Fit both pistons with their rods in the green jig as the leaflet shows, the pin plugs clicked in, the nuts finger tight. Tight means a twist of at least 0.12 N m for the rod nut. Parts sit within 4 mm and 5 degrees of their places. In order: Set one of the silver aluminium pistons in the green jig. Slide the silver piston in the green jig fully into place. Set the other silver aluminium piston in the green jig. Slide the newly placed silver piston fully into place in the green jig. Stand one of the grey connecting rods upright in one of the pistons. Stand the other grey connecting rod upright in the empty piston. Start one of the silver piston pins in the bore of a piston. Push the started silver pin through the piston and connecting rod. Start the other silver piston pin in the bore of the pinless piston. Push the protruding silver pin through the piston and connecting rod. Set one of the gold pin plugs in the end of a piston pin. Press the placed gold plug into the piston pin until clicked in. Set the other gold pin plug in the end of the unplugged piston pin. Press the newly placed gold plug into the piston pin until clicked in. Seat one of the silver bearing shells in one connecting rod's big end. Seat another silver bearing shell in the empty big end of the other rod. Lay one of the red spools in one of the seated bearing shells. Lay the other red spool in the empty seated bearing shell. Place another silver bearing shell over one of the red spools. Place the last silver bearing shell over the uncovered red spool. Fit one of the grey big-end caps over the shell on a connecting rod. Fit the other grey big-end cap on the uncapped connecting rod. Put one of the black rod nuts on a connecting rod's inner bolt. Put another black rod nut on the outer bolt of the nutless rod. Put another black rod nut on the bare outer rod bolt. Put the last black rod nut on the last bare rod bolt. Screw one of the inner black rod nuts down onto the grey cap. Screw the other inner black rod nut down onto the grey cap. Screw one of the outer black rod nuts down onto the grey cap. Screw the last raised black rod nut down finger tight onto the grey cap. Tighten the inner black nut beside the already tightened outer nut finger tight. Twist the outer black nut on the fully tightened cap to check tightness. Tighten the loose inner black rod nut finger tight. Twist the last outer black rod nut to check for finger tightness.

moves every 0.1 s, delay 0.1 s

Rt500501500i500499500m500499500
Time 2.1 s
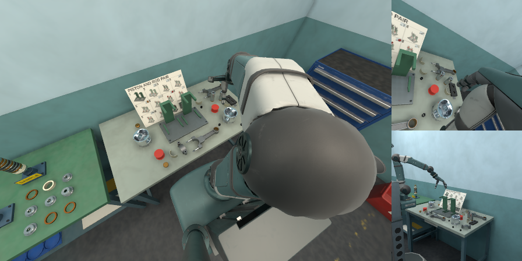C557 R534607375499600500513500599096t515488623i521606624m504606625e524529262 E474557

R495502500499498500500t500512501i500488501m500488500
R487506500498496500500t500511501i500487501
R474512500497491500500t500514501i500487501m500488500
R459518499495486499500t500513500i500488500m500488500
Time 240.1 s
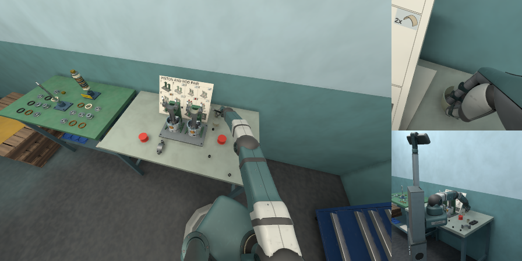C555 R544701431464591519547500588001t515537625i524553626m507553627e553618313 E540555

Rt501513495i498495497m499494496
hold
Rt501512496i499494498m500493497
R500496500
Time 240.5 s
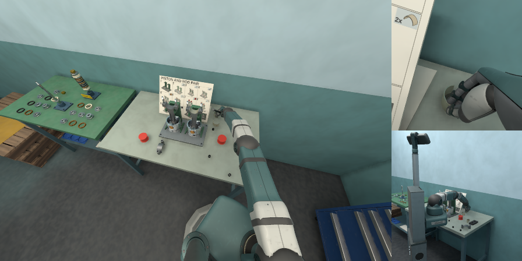C555 R544701430464591519547500588000t515539624i523553625m507553626e553618313 E540555

R500488500m499493497
R499477497500499499500
R497467491501498498500
R493464479503495496500
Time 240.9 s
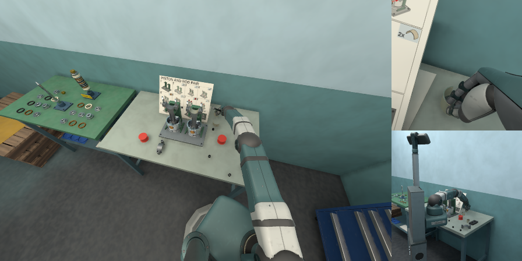C555 R544693429465592519546499589000t515539624i524552626m506553626e552607312 E540555

R487469463505491493500
R482476451507487490500
R479481445508486489500
R477484444508485488500
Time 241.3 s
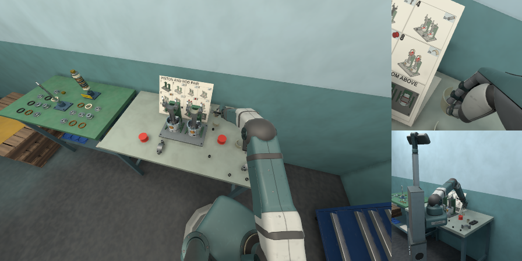C555 R538682412473593524530485594000t515539624i524552626m506553626e550580306 E540555

R475485445508484487500
R473485446509482485500
R472485446510482485500
R469485447511481484500
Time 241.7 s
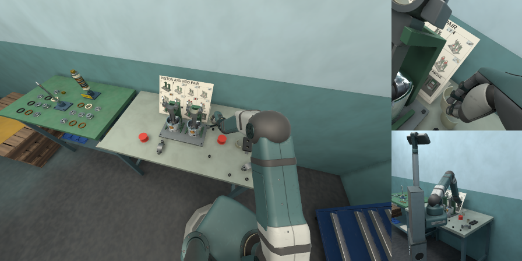C555 R529676390486594532503468595000t515539624i524552625m506553626e545564296 E540555

R466484449513480483500
R460482455515479482500
R454481463517478482500
R449480475519479482500
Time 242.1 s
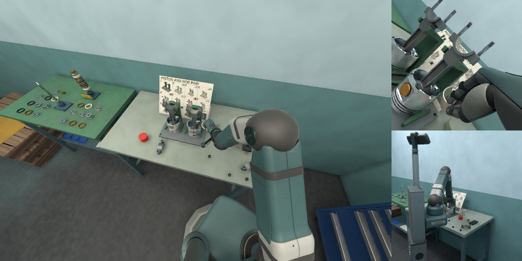C555 R515668372497587549468453582000t515539624i524552625m506553626e538555288 E540555

R445479488521480483500
R443478499521482485500
R443479505521484486500
R444479509521486488500
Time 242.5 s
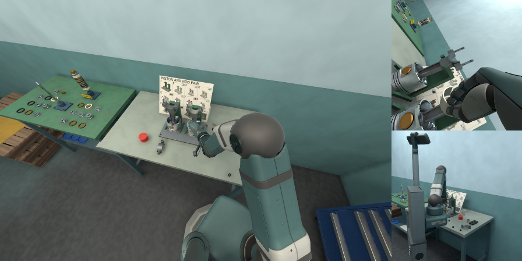C555 R493659371500570572438444555000t515539624i524552625m506553626e529556286 E540555

R445478512521488489500
R447478516521490490500
R449478519520492491500
R455481521518494493500
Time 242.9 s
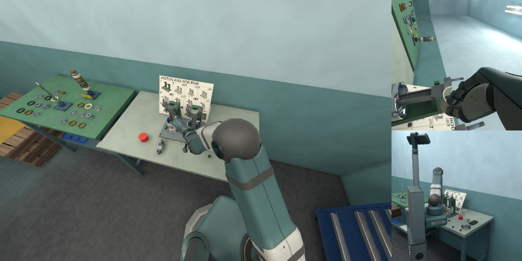C555 R472649378497547588423442528000t515539624i524552625m506553626e520562287 E540555

R465485522514497495500
R478491522510499497500
R492497521
R500500515501501500500
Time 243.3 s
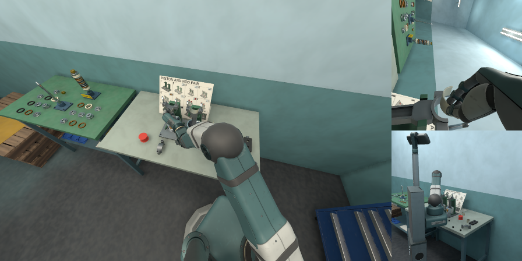C555 R462644387497533594419443517000t515539624i524552625m506553626e516568290 E540555

R502501507500501500500
hold
hold
hold
R501499505502500500500
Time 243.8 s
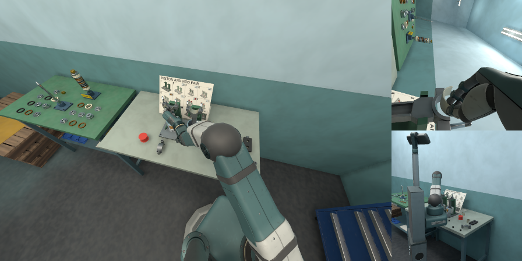C555 R463645389498533594419444518000t515539624i524552625m506553626e516569290 E540555

R501500509503501499500
R501502511504501499500
R501505510503501499500
R501506507502501499500
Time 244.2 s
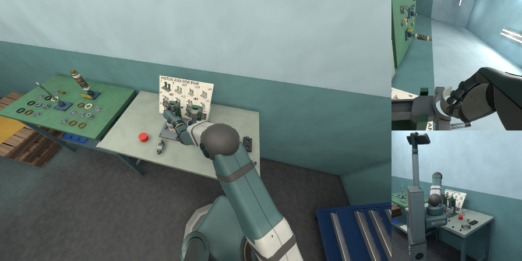C555 R463645393499529596419444516000t515539624i524552625m506553626e516573293 E540555

R501507503
R501504501497500501500
R501502501493500502500
R502499502490500502500t500512496i499496498
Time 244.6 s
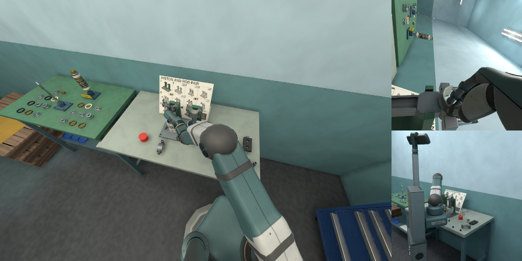C555 R463647394499532595419444519000t515539624i524552625m506553626e516574293 E540555

R502498502490500501500t500509497i499497499m500494497
R502499502493500501500t500503499i500499500m500498499
Rt500499500i500501500m500501500
R501500500499500500500t500497500i500503500m500503500
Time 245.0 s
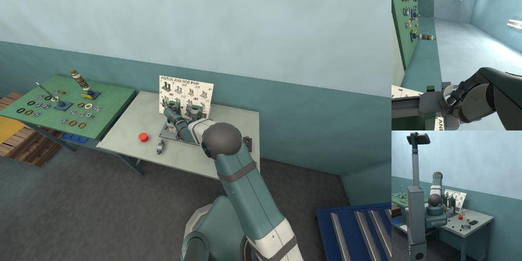C555 R464647395499541591420445524001t515538625i524553626m507554626e517571292 E540555

Rt500495500i500505500m500505500
Rt500487500i500514500m500514499
Rt500491500i500512500m500512499
Ri500508500m500507500
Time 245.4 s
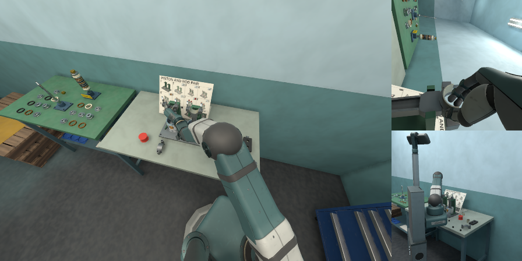C555 R464647395499542591420445525022t515528625i524564626m507565625e517570292 E540555

hold
hold
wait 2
R498499494500499500500
R496498489
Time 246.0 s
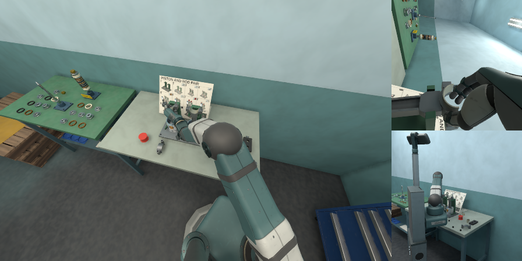C555 R464647394499542591420445524025t515527624i524566626m507567626e517570292 E540555

R491494492500498500500
R488492499
R490493504500499500500
R495496506
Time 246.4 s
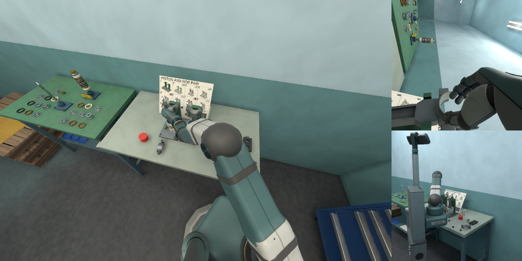C555 R460645393497542591419445523025t515527624i524566626m507567626e516569290 E540555

R499498507
R501500508500501500500
R501500508t500501500
R501499507
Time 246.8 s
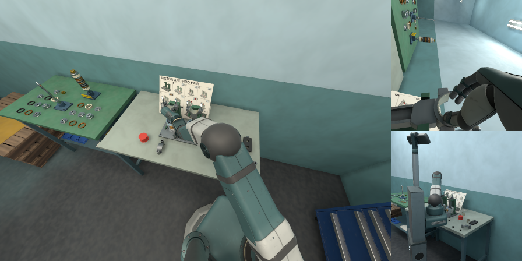C555 R460645396498542591420445523024t515527624i524566626m507567626e516570291 E540555

hold
hold
R499500495
R498500490500499500500t500499500
